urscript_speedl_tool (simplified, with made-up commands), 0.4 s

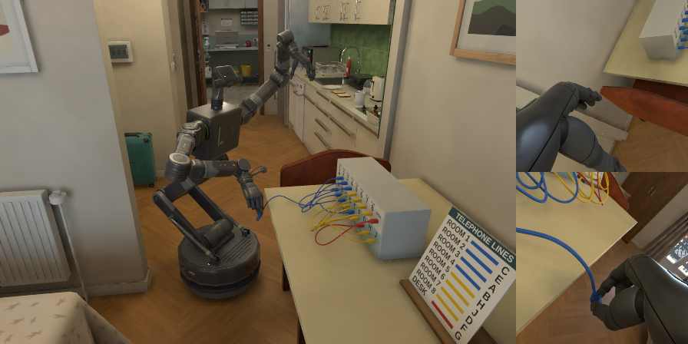R -8 778 1323, 14 96 -25, 37 -28 -88, 0, tips 17 37 123, 16 58 124, 6 45 62, -10 42 56, -22 42 51. L 223 291 1891, 0 100 0, -85 0 53, 96, tips 15 12 123, 21 -106 124, 4 -106 125, -13 -107 122, -28 -104 102. Base. Camera 1557, -1 40 92, 100 2 0

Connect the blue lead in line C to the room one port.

right: speedl(in_tool([0.005, 0.058, -0.085, -0.20, -0.50, -0.97]), a=5)
right: rq_move(255)
right: set_thumb([0.000, 0.000, 0.000])
right: set_index([0.000, 0.000, 0.000])
right: set_middle([0.000, 0.000, 0.000])
right: set_ring([0.000, 0.000, 0.000])
right: set_little([0.000, 0.000, 0.000])
left: speedl(in_tool([0.000, 0.000, 0.000, 0.00, 0.00, 0.00]), a=5)
left: rq_move(0)
left: set_thumb([0.000, 0.000, 0.000])
left: set_index([0.000, 0.000, 0.000])
left: set_middle([0.000, 0.000, 0.000])
left: set_ring([0.000, 0.000, 0.000])
left: set_little([0.000, 0.000, 0.000])
set_base([0.000, 0.000, 0.000])
